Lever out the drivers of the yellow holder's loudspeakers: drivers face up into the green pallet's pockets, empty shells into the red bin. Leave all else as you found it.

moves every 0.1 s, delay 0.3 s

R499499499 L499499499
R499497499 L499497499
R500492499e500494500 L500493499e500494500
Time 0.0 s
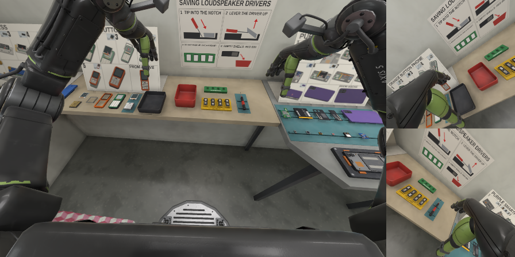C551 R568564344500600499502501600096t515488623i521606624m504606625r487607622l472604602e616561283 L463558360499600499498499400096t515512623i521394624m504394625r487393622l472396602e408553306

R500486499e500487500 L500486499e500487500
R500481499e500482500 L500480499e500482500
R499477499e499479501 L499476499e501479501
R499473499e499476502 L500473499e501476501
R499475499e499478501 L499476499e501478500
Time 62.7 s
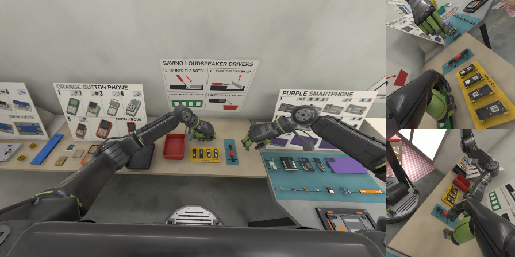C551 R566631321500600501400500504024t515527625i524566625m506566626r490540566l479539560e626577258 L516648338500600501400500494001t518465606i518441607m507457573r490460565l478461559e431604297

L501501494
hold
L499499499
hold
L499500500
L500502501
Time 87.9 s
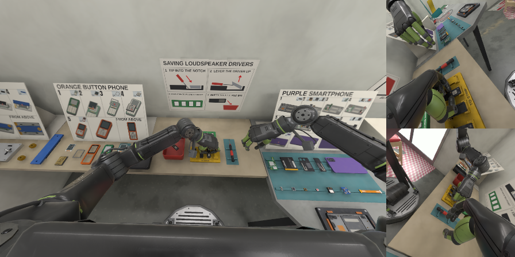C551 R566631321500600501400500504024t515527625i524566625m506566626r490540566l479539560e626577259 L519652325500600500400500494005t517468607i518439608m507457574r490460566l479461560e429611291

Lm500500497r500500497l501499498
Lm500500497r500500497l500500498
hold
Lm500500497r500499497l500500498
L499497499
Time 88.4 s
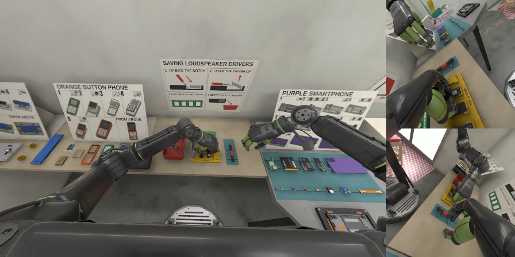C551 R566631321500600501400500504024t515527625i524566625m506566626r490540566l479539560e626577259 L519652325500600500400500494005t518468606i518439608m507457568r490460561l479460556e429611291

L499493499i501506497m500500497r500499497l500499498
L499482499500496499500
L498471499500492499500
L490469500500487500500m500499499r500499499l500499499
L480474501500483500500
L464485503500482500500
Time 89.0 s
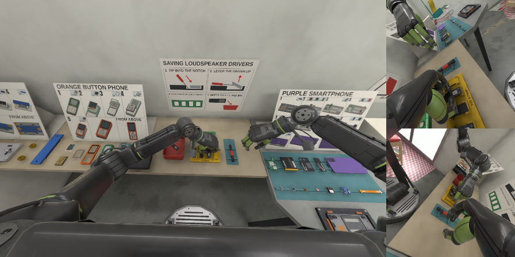C551 R566631321500600501400500504024t515527625i524566625m506566626r490540566l479539560e626577259 L519649325500600500400500492005t518468606i518439608m507457564r490459557l478460552e429610291

L451495505500482500500
L446499506500482499500
L446499506499481499500
L447499506499481500500
L449501506500482501500
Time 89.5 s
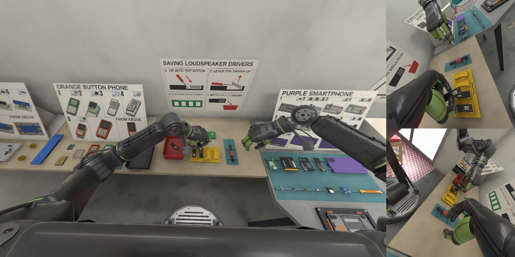C551 R566631321500600501400500504024t515527625i524566625m506566626r490540566l479539560e626577259 L504638327500600501408500462005t518468607i518439608m507456563r490458556l478459551e416609287

L461507504500482501500
L476511503500484500500
L489508501500490500500
hold
hold
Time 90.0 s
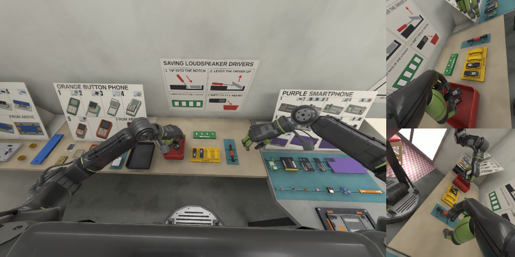C551 R566631321500600501400500504024t515527625i524566625m506566626r490540566l479539560e627577259 L478640330500600500427500431005t518468607i518439608m507456563r490458556l478459551e398607273

hold
hold
L499499499
L499504499
L499514499
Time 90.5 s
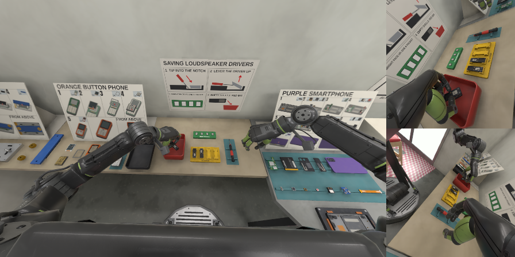C551 R566631321500600501400500504024t515527625i524566625m506566626r490540566l479539560e626577259 L475642331500600500434500425005t518468607i518439608m507456563r490458556l478459551e397608271

L500520499
L499521499
L499516499t500498499i500503499
Lt500500499i500501500
Lt500502500i500498500
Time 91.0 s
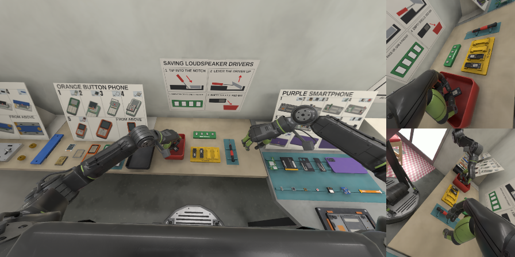C551 R566631321500600501400500504024t515527625i524566625m506566626r490540566l479539560e627577259 L475648331500600500433500425005t518468607i518439608m507456563r490458556l478459551e397609269

hold
Li500497500m500500501r500500501l500500501
Lm500501506r500502503
Lm500502507r500502506l501502505
Lm500501507r500501504l501501503
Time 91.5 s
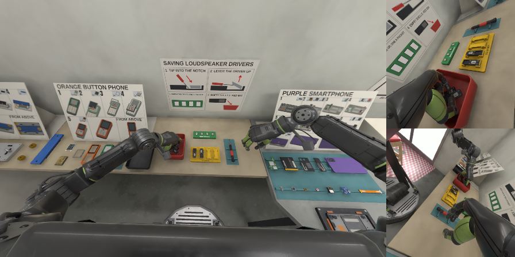C551 R566631321500600501400500504024t515527625i524566625m506566626r490540566l479539560e627577259 L475651331500600500433500425008t517470606i518438608m507456563r490458556l478459551e397610268

Lm500499505r500500503
Lr500500502l500500502
Lm499499502r500500502
L500492499r500500502
L500480499m500500501r500500502l500500502
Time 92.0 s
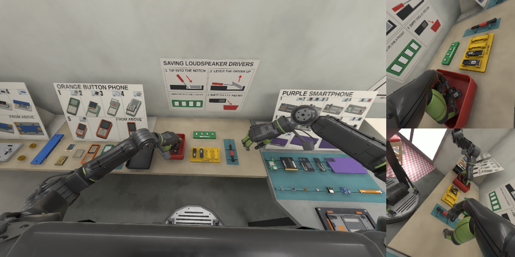C551 R566631321500600501400500504024t515527625i524566625m506566626r490540566l479539560e627577259 L475651331500600500433500425009t517470607i518436608m507457573r490460562l479460555e397610268

L503472499500502500500r500500502
L509470498500505500500
L518478497500509500500
L526490495500513500500l501501501
L530497494500516500500
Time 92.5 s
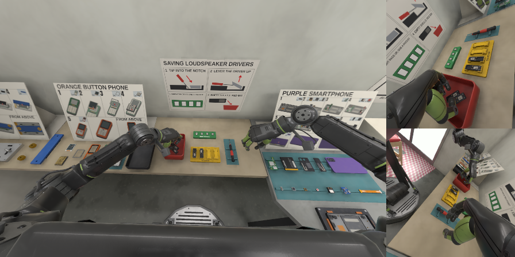C551 R566631321500600501400500504024t515527625i524566625m506566626r490540566l479539560e627577259 L476643331500600500432500427009t517470607i518436608m506456574r490460566l478460559e397609270

L531499494500517500500
L531499495500517500500
L531499494500516500500
L531499494500516500500
L531499494500517500500
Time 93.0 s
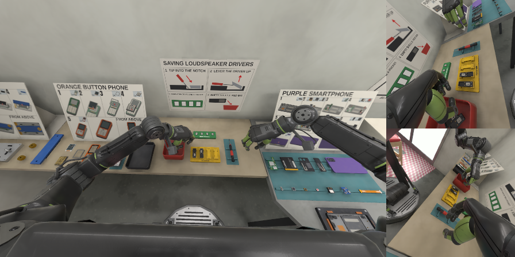C551 R566631321500600501400500504024t515527625i524566625m506566626r490540566l479539560e626577259 L491639328500600500414500448009t517470607i518436608m506456574r490460566l479461560e405608280

L528503495501516499500
L521512496501516499500
L512520497500515500500
L504524499500512500500
L500520499500508499500
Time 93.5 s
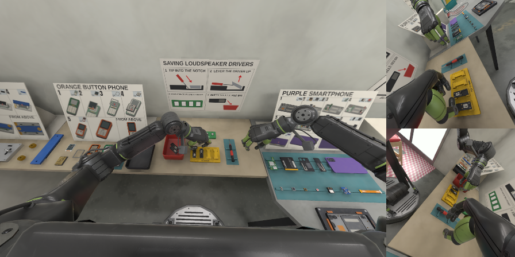C551 R566631321500600501400500504024t515527625i524566625m506566626r490540566l479539560e626577259 L508640326500600500403500478009t518470607i518436608m506456574r490460566l479461560e418608289

L499510499500504499500
hold
hold
hold
L499501499
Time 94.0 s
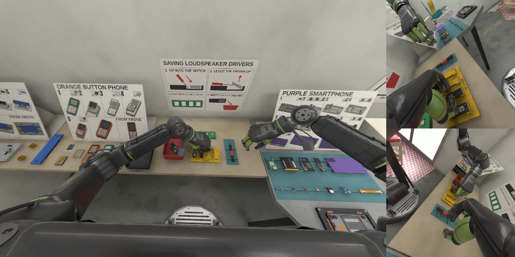C551 R566631321500600501400500504024t515527625i524566625m506566626r490540566l479539560e626577259 L511650325500600500400500495009t518470607i518436608m506456574r490460566l479461560e422610289

L499504499
L499504499
L499503499
L499502499
hold
hold
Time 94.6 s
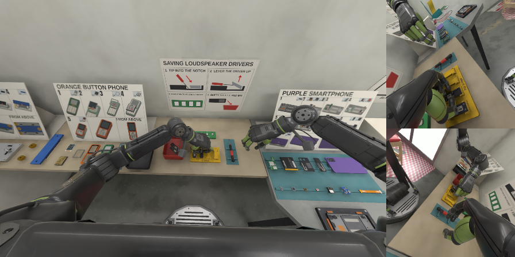C551 R566631321500600501400500504024t515527625i524566625m506566626r490540566l479539560e626577259 L511651325500600500400500494009t518470607i518436608m506456574r490460566l479461560e422610289

Lt500495500i500506500
hold
Li501506500
Lt500500499i500502498
Lt501498498i501504497m500500498r500500498l500500498
Lt501496497i501505496m500500497r500500497
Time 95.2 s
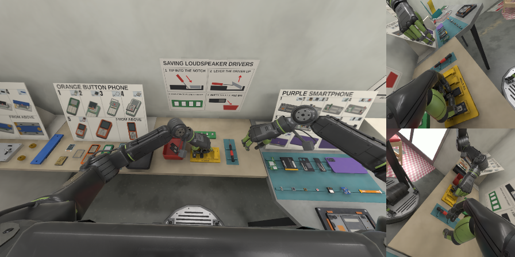C551 R566631321500600501400500504024t515527625i524566625m506566626r490540566l479539560e626577259 L511652325500600500400500494005t517468607i518439609m506456574r490460566l479461560e422610288

Lm500500497r500500497l501500497
Lt500495498i501506498m500500497r500500497
Lm500500497r500500497l501500497
Lm500500497r500500497
hold
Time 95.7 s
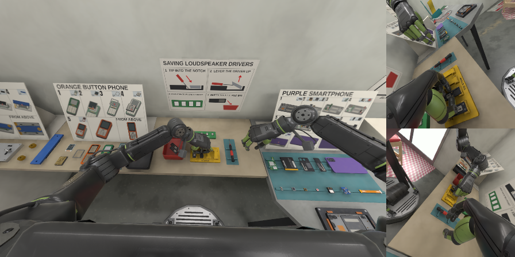C551 R566631321500600501400500504024t515527625i524566625m506566626r490540566l479539560e626577259 L511652325500600500400500494005t518468606i518439608m507456571r490460563l479461557e422610288

Li501506497m500500497r500500497l500500498
L499498499
L499494499500499500500m500500497r499499498l500499498
L499482499500496500500
L498471499501492500500m500499498l500499499
L492469501500487500500m500499498r500499499l500499499
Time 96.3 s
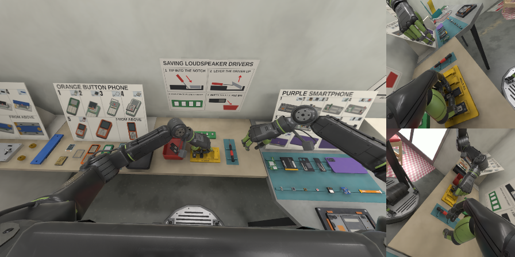C551 R566631321500600501400500504024t515527625i524566625m506566626r490540566l479539560e626577259 L511652325500600500400500494005t518468607i518440609m507456566r491460558l479461553e422610288

L484474503500483500500
L472485507500482500500
L461494510500482500500r500498499l500499499
L456499512500481500500
L457499512500481499500
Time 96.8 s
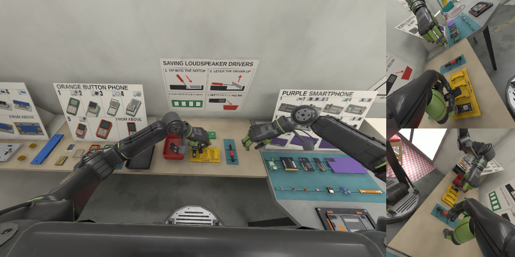C551 R566631321500600501400500504024t515527625i524566625m506566626r490540566l479539560e626577259 L507639326500600500403500475006t518468607i518440609m507455563r490459557l478459551e417608289

L457499511500482500500
L459500511500482500500
L469506509500482500500
L481511505500484500500
L491508501500490500500
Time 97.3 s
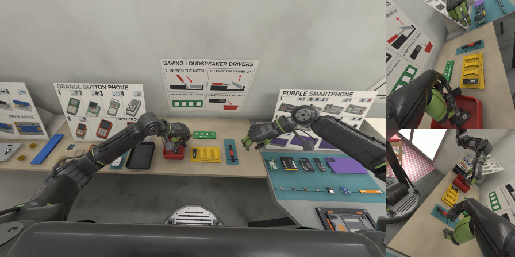C551 R566631321500600501400500504024t515527625i524566625m506566626r490540566l479539560e627577259 L487638332500600500416501445006t518468607i518440609m507455562r490457556l478458550e402606279

hold
hold
hold
hold
L500500500
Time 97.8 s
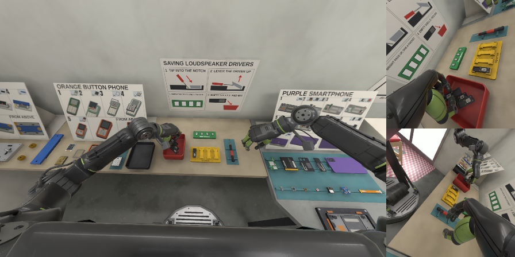C551 R566631321500600501400500504024t515527625i524566625m506566626r490540566l479539560e627577259 L475642336501600500434501425006t518468607i518440609m507455562r490457556l478458550e398607273

hold
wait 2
L499508499
L499517499
L499520498e501503496
L499517499t500496498i500504498
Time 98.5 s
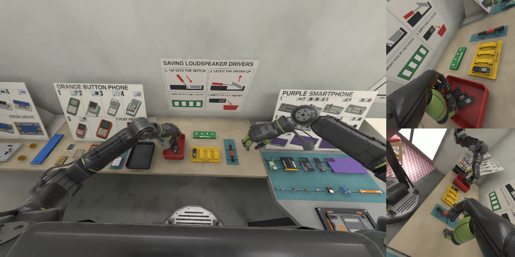C551 R566631321500600501400500504024t515527625i524566625m506566626r490540566l479539560e626577259 L475642336500600500434500425006t518468607i518440609m507455562r490457556l478458550e398607274

L499510499t500499499i500501499
Lt500501500i500499500
Lt500503501i500497500
hold
Lt500501500m500501505r500502503l500501501
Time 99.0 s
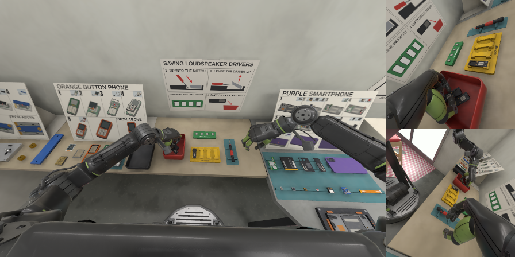C551 R566631321500600501400500504024t515527625i524566625m506566626r490540566l479539560e627577259 L475651336500600500433500425006t518468607i518440609m507455562r490457556l478458550e399609271

Lt500499499i500499499m500502507r500502506l501502505
Lm500502507r500502506l500502504
Lm500500506r500500502l501501505
Lm500499504r500500502l500501504
Lm500499503r500500502l500501504
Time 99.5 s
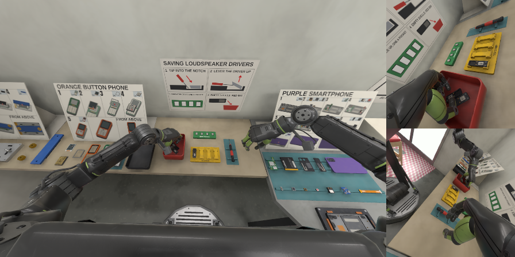C551 R566631321500600501400500504024t515527625i524566625m506566626r490540566l479539560e627577259 L475651336500600500433500425009t518470607i518437608m507457567r490459559l478459552e399609271

L499497499l500500502
L499484499r500500502
L501470499500500501500r500500502l501500501
L508471496500505501500
L517479493499512501500
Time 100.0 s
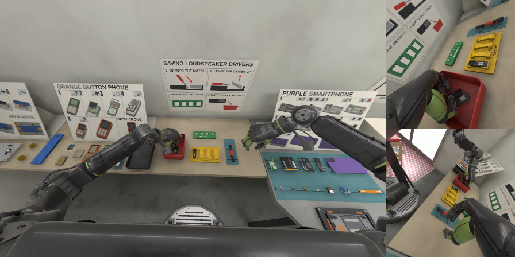C551 R566631321500600501400500504024t515527625i524566625m506566626r490540566l479539560e626577259 L475650335500600500433500425008t518470607i518436608m507456574r490460564l478461559e398609271

L523489491499516502500
L525496489499518502500
L526499488499519501500
L526499489499519501500
L526499489499518502500
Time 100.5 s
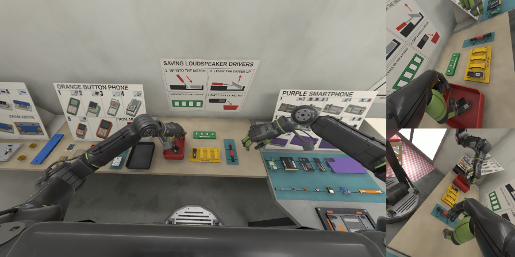C551 R566631321500600501400500504024t515527625i524566625m506566626r490540566l479539560e627577259 L482639333498600500423498436008t518470607i518436608m507456574r490460565l479461560e401606279

L526500489499518502500
L523506490499519501500
L518513492500518501500
L509522495500516501500
L502527498500513501500
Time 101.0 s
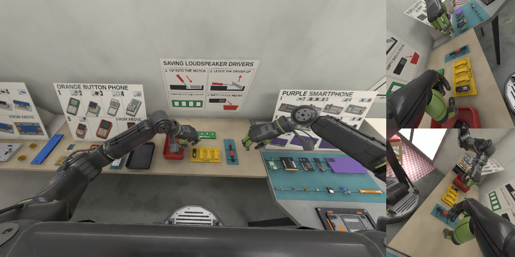C551 R566631321500600501400500504024t515527625i524566625m506566626r490540566l479539560e626577259 L496639327494600499406494468008t518470607i518436608m507456574r490460565l479461560e411606287

L499519499500507500500
L499506499500502500500
hold
hold
hold
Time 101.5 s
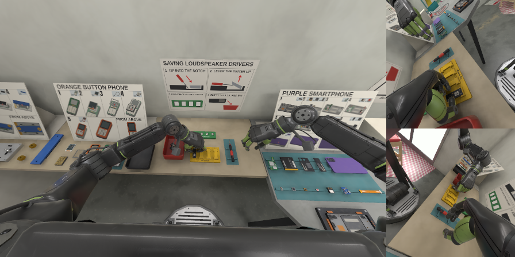C551 R566631321500600501400500504024t515527625i524566625m506566626r490540566l479539560e626577259 L502650325492600500401492494008t518470607i518436608m507456574r490460565l479461560e416607289

hold
hold
L498499499
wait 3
L499501500
L499503500
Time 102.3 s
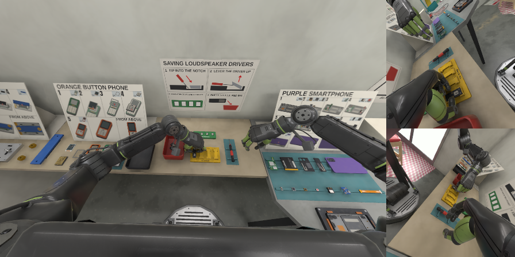C551 R566631321500600501400500504024t515527625i524566625m506566626r490540566l479539560e626577259 L501650325492600500401492494008t518470607i518436608m507456574r490460565l479461560e416607289

L500504499500501500500
L500503499
L499501499
L499500499
hold
Lt500495500i500505500
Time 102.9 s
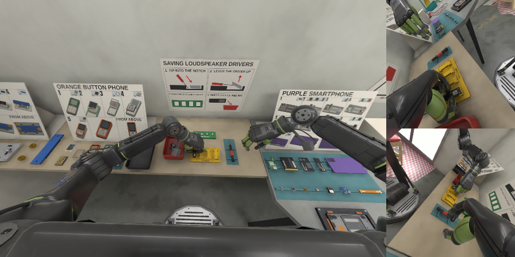C551 R566631321500600501400500504024t515527625i524566625m506566626r490540566l479539560e626577259 L501652325492600500400492495008t518470607i518436608m507456574r490460565l479461560e417608289

hold
Li501505500
Lt500500499i500502499
Lt501498497i501504497m500500498r500500499l500499498
L499500499t501496497i501504497m500500497r500500497l500500497
Lm500500497l501500497
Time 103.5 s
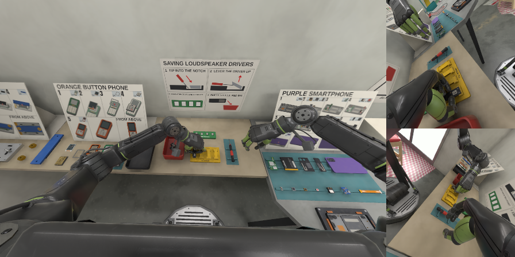C551 R566631321500600501400500504024t515527625i524566625m506566626r490540566l479539560e626577259 L501652325492600500400492495005t517467608i518439609m507456574r490460565l479461560e417608289

Lt500495498i501505498m500500497r500500497l501500497
Lm500500497r500500497
Lm500500497l500500498
Lm500500497r499500497l500500498
hold
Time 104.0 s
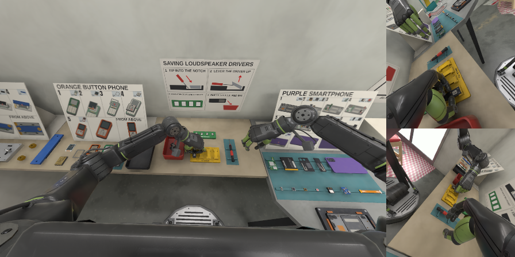C551 R566631321500600501400500504024t515527625i524566625m506566626r490540566l479539560e626577259 L501652325492600500400492495005t518468606i518439608m507456570r491460562l479461556e417608288

L499497499m500500497r500499497l500499498
L499493499500499499500
L499482499500496499500
L498472499500492499500m500499498r499499499l500499499
L494469500500487499500
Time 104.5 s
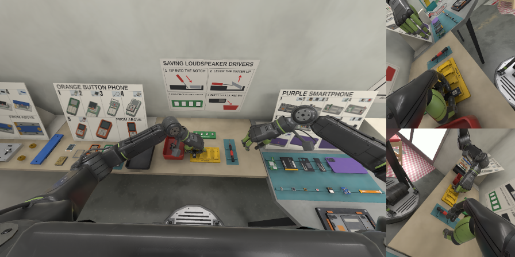C551 R566631321500600501400500504024t515527625i524566625m506566626r490540566l479539560e626577258 L501652325492600500400492495005t517468606i519439608m507456566r490460558l479460553e417608289

L487474501501483498500
L478485503501482498500r500498499l500499499
L471495505500482498500
L468499506500481498500
L467499505501481499500
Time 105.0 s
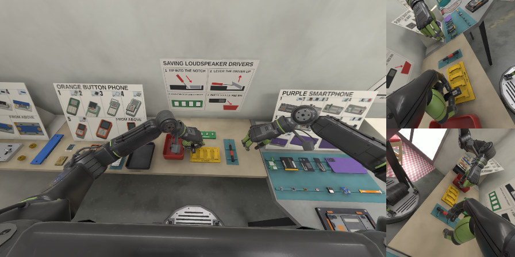C551 R566631321500600501400500504024t515527625i524566625m506566626r490540566l479539560e626577259 L499639326494600499403494476006t517468607i519439608m507455563r490458557l478459552e412605288

L467499505501482499500
L469500505501482498500
L476506504501482498500
L485511502501483498500
L493508500500490499500
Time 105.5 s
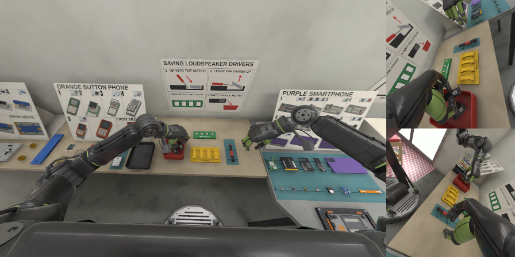C551 R566631321500600501400500504024t515527625i524566625m506566626r490540566l479539560e627577259 L482638329498600499418498443006t517468607i519439608m507455563r490457556l478458551e399605278

hold
hold
hold
hold
L499508499
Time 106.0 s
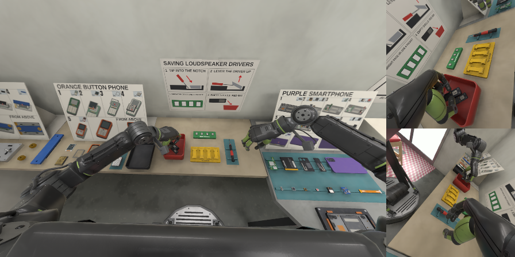C551 R566631321500600501400500504024t515527625i524566625m506566626r490540566l479539560e627577259 L475642331501600500433500426006t517468607i519439608m507455563r490457556l478458551e396606271

L499517499
L500521499
L500519499t501496498i500504498
L499511499t500499499i500501499
Lt500501500i500499500
Lt499502500i500498500
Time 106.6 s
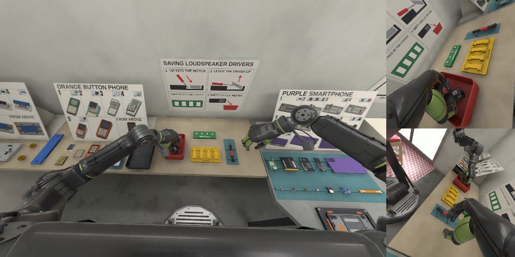C551 R566631321500600501400500504024t515527625i524566625m506566626r490540566l479539560e627577259 L475648331500600499433500426006t517468607i519439608m507455563r490457556l478458551e396608270

Lt500502500
Lt500501500i500498500m500501505r500501502l500501501
Lm500502507r500502506l501502505
Lm500502507r500501504l500502504
Lm500500506r500503504l501501505
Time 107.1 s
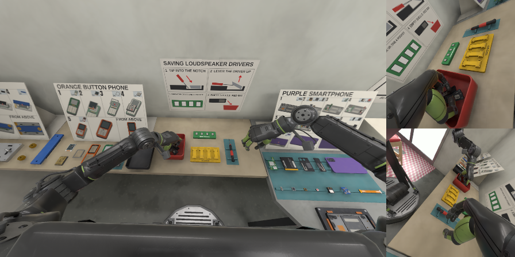C551 R566631321500600501400500504024t515527625i524566625m506566626r490540566l479539560e627577259 L475651331500600500433500426008t517469606i518438608m507455563r490457556l478458551e397609269

Lr500502504l501501504
Lm500499503l501501504
L500496499r500500502l500500502
L500484499r500500502l500500501
L500469498r500499501
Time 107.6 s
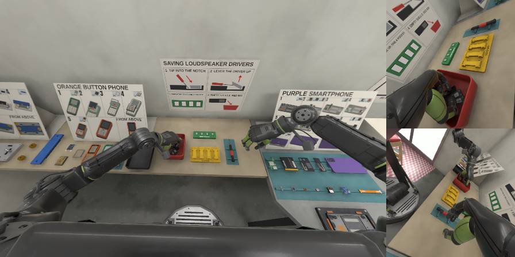C551 R566631321500600501400500504024t515527625i524566625m506566626r490540566l479539560e627577259 L475651331500600500433500426008t517470606i518436608m507457573r490461563l479461557e397609269

L500458493i499500500r500499501
L499453488
L499457485500500501500
L499467485
L500482491
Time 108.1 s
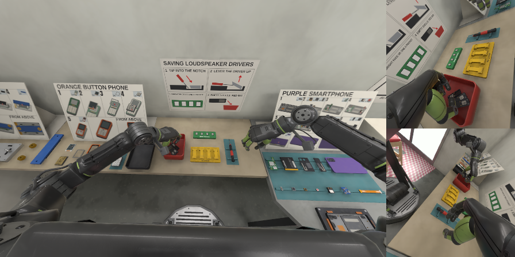C551 R566631321500600501400500504024t515527625i524566625m506566626r490540566l479539560e627577259 L475639329500600500433500426008t517470606i518436608m507456574r490460566l479461560e395606272

L500494497
hold
hold
hold
L499499499
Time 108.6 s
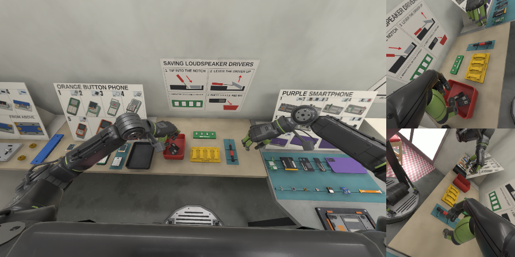C551 R566631321500600501400500504024t515527625i524566625m506566626r490540566l479539560e627577259 L475625324500600500433500425008t517470606i518436608m507456574r490460566l479461560e394602275

hold
hold
hold
hold
hold
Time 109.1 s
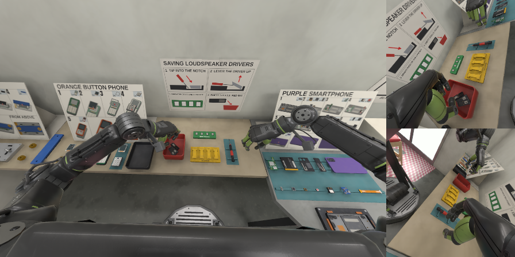C551 R566631321500600501400500504024t515527625i524566625m506566626r490540566l479539560e626577259 L475625324500600500433500426008t517470606i518436608m507456574r490460566l479461560e394602275

hold
hold
hold
hold
hold
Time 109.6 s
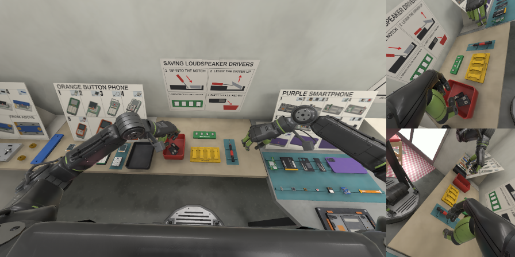C551 R566631321500600501400500504024t515527625i524566625m506566626r490540566l479539560e627577259 L475625324500600500433500426008t517470606i518436608m507456574r490460566l479461560e394602275

done
